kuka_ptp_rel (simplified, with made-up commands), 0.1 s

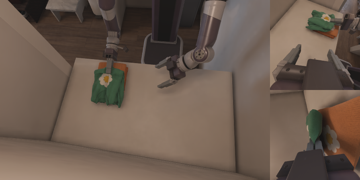R joints 16 66 53 56 -17 -68 91, 582 -281 81, 95 0 -31, -31 0 -95, 8. L joints -3 61 38 28 57 55 -110, 626 7 189, 16 -69 -70, -97 -22 -1, 94. Torso joints 837. Base. Camera 960 9 916, -32 -14 -94, -16 98 -9

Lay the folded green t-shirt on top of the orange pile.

R: PTP_REL {A1 0.48, A2 0.32, A3 0.43, A4 -0.04, A5 -0.59, A6 -1.16, A7 -0.18}
R: GRIP(6.9)
